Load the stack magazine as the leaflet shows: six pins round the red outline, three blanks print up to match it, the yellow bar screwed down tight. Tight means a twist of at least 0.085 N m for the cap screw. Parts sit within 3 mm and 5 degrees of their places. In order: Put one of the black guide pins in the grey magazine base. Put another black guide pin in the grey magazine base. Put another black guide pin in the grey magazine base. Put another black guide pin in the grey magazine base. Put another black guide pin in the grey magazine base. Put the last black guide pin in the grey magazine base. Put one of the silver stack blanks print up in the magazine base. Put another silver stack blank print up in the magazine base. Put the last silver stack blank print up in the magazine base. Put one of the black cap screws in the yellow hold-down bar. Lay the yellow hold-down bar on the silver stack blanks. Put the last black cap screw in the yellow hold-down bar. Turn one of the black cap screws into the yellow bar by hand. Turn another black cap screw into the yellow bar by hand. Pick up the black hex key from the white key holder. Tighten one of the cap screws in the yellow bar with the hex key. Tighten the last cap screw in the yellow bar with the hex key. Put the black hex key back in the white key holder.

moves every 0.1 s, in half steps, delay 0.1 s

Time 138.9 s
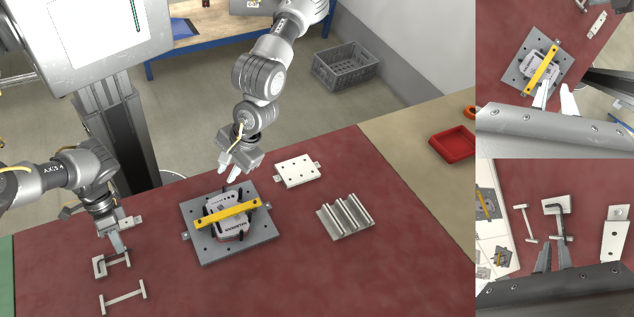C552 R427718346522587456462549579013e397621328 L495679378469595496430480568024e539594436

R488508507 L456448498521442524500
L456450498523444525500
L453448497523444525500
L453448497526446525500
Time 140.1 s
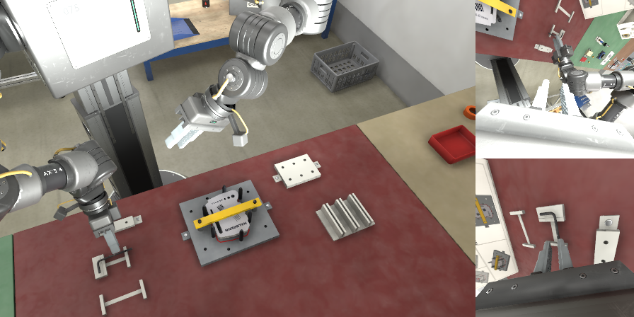C552 R424719347521587456462549579013e396624328 L467646376432573490441438448024e543602439

L490490500508490507500
hold
L500500500
hold
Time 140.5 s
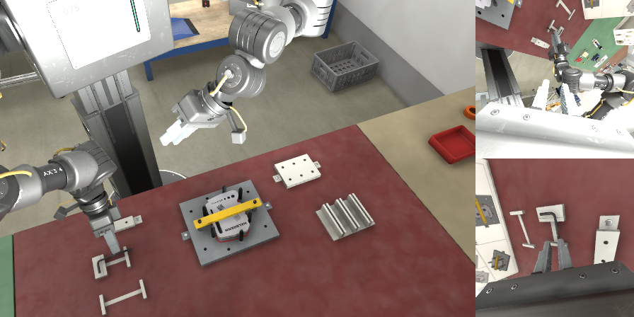C552 R424719347521587456462549579013e396624328 L466644376430570490447439441024e543604439

hold
hold
hold
R500502500
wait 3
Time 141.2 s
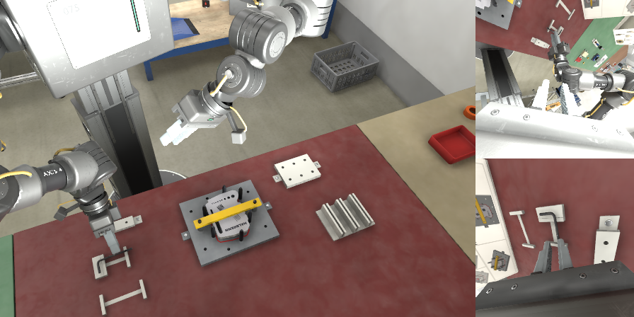C552 R424720347521587456462549579013e396624328 L466644376430570490447439441024e543604439

R501508502499504498500
R501518502499510498500e527520513
R500522500498510501500
R500522497498508501500
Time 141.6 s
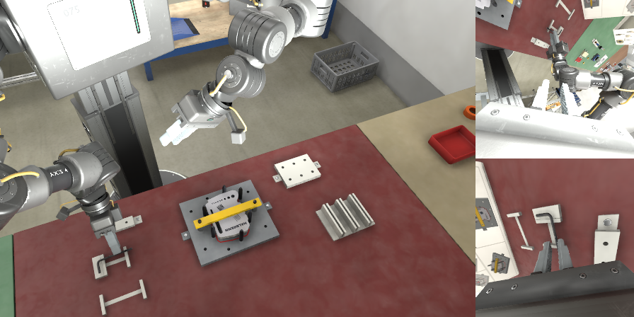C552 R424722348520587455465549580013e398626329 L465645376430570490447439441024e543604439

R502518493500504500500
R501516494
hold
hold
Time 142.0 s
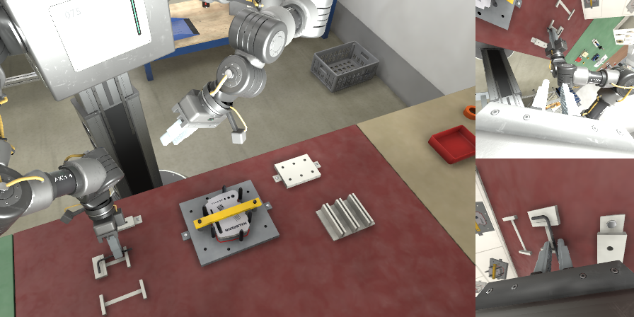C552 R425726346518587454467549581013e398629330 L465644376430570490447439441024e543604439

hold
R500500500500500500487
R500500500
hold
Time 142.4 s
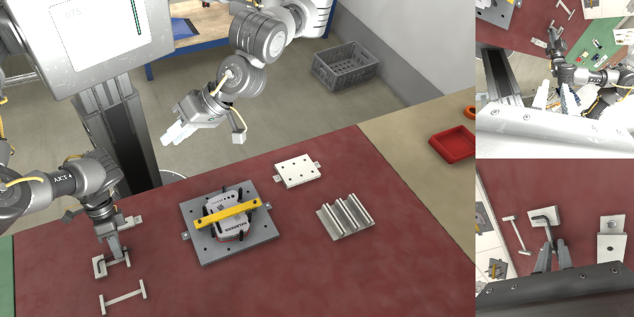C552 R425726346518587454467549581013e398629329 L466644376430570490447439441024e543604439

hold
hold
hold
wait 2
R502484499
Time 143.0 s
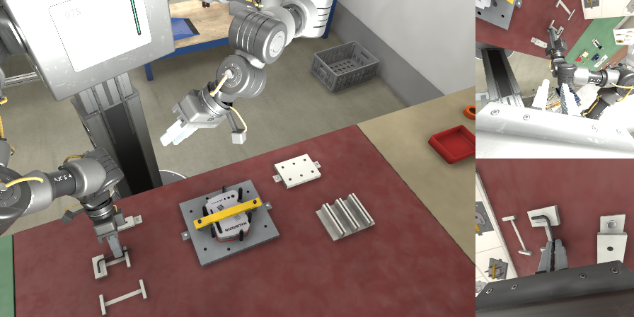C552 R425726346518587454467549581004e398630330 L466644376430570490447439441024e543604439

R509466496
R533446488e530438503
R554438482501496502500e528422501
R551444492506480508500e493434490
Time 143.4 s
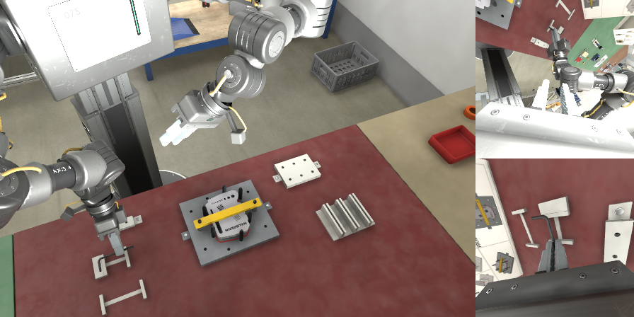C552 R429718345519587454467549581004e401623329 L465644376430570490447439441024e543604439

R535458504510462513500e457456479
R520468510515450514500e432466476
R512472513517442512500e425470473
R513472518516440511500
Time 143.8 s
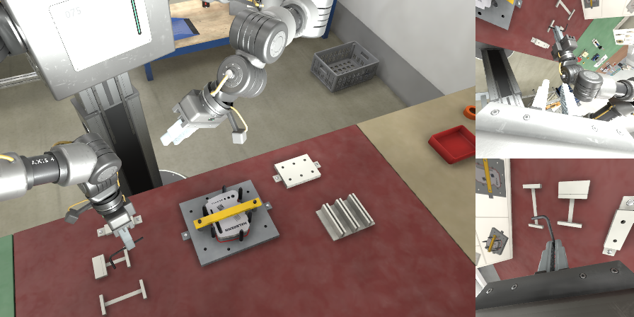C552 R437708346522593470437537568004e391610325 L465645376430570490447439442024e543605439

R516470521516438508500
R516468521515438506500
R514468522514438502500
R511470522513438500500e458482494
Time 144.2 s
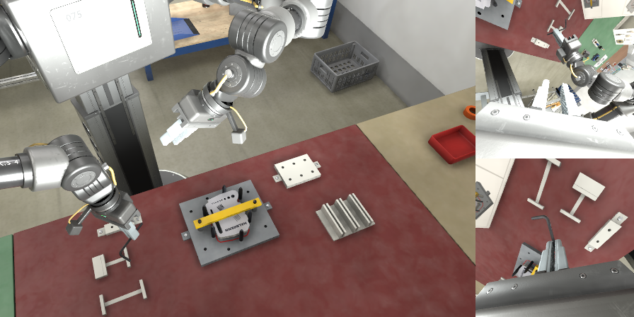C552 R440702350526596491411528536004e379606322 L466644376430570490447439441024e543605439

R510470520513438498500e465482496
R513470520512438493500e465484496
R511468522513438490500
R514464522510438487500
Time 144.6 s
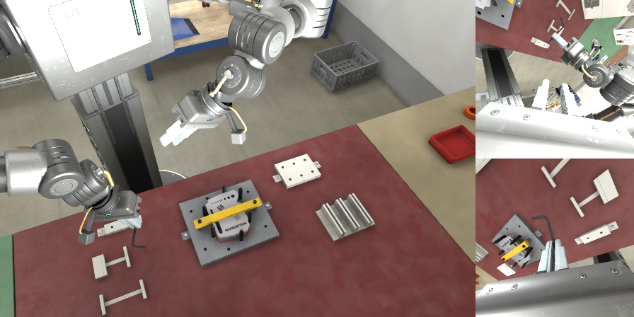C552 R442696354529595510404529500004e374603322 L465644376430570490447439441024e543605439

R511468522511440484500
R511468522511440482500
R513466520512442479500
R513464520512442476500
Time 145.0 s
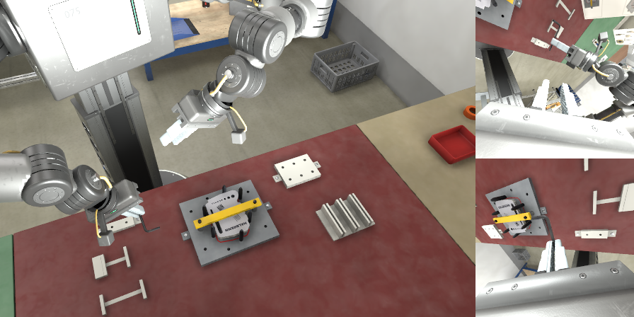C552 R444689359531590531417541463004e369602321 L465644376430570490447439441024e543604439

R511466522511444474500e492492499
R511466522510446470500e496490501
R511464522511446467500e498498501
R512464519511448467500
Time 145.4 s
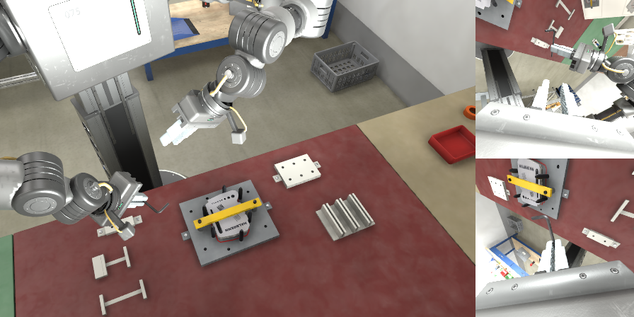C552 R447682363531581550448559438004e367601322 L466644376430570490447439441024e543604439

R512464519511450464500
R512464519511452462500
R510464520512454459500
R510464520512456456500
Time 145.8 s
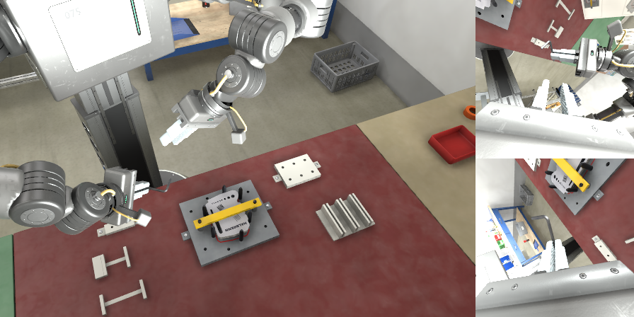C552 R449674367529568568491572432004e368602322 L466644376430570490447439441024e543604439

R510464520513458453500
R512462519514460452500
R512462519514464452500
R510464517511468452500
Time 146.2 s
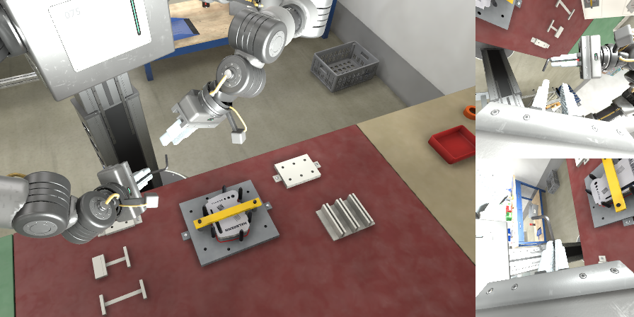C552 R452665372526549583541573445004e370604321 L465644376430570490447439441024e543604439

R509468516511472454500
R506476511511480467500
R503486508507488480500
R502494503503496490500
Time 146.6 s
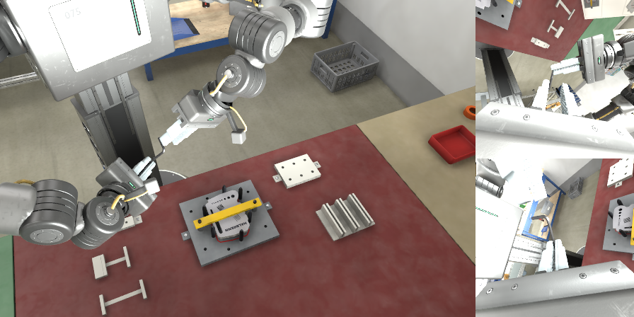C552 R453660374523537590565563457004e372606321 L466644376430570490447439441024e543604439

R501498502
hold
R500500500500500500500
R500500500
hold
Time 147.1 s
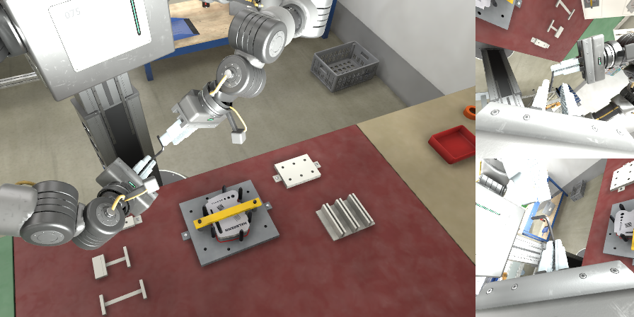C552 R453659375523536590567561458004e372607321 L466644376430570490447439441024e543604439

L498502501
L491514502498500501500
L483526500498498504500
L472538499496496505500
L466542498496498505500
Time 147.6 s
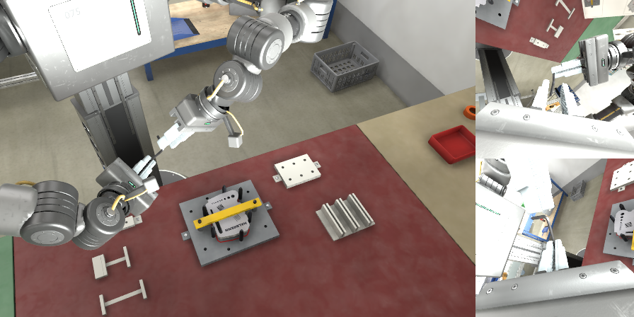C552 R453659375523536590567561458004e372607321 L462650376428569488449437442024e543610439

L469534495
L478524497
L486512498
hold
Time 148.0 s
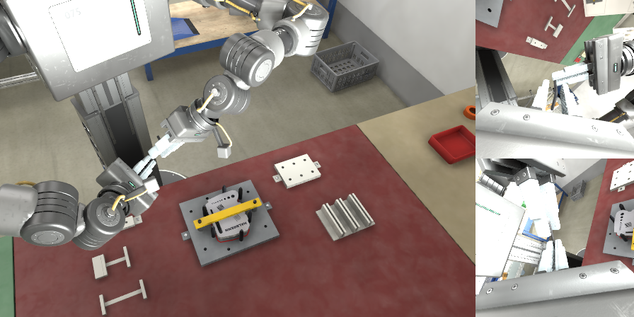C552 R453660375523536590567561458004e372607321 L457655375427568487450435442024e541614437

hold
L501500502500498500476
hold
hold
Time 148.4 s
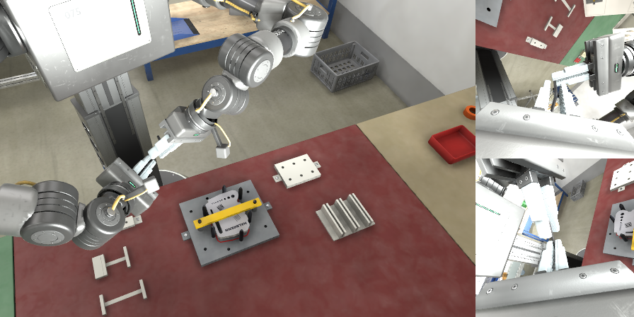C552 R453660375523536590567561458004e372607321 L457655375428568487450435442011e541615437

hold
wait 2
R500500500500500500520
hold
hold
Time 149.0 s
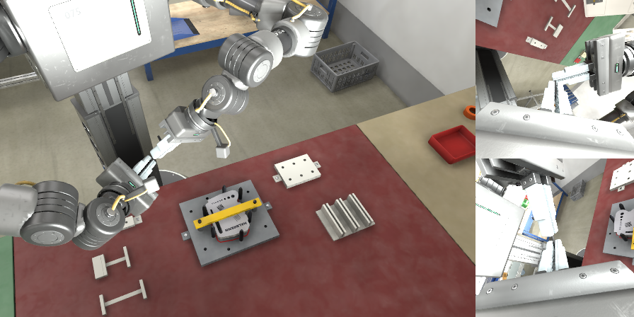C552 R453660374523536590567561458004e372607321 L457655375428568487450436442004e541615437

hold
hold
R500498503
hold
R500500500
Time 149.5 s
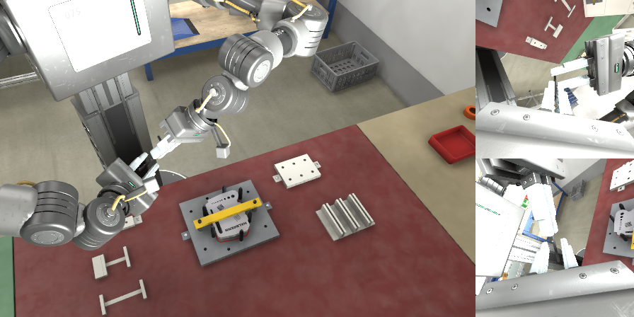C552 R453659375523536590567561458024e372607321 L457655375428568486451435442004e541615437

R498496491
R493490478
R478484454
R454478427
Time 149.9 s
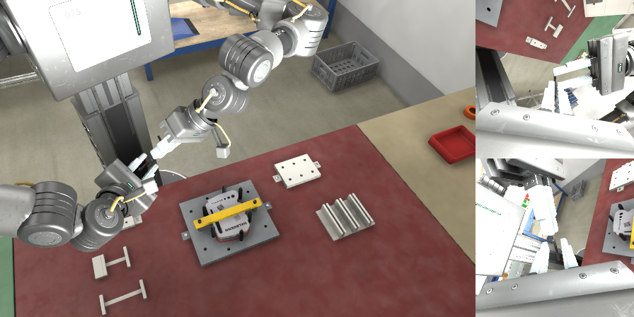C552 R452658371523536590567561458024e370605321 L457655375428568486451435442004e541615437

R430478412 L500502500504496499500
R410482410 L503508498513490498500
R408486419 L508514494524478495500
R419488435 L511522492534466492500
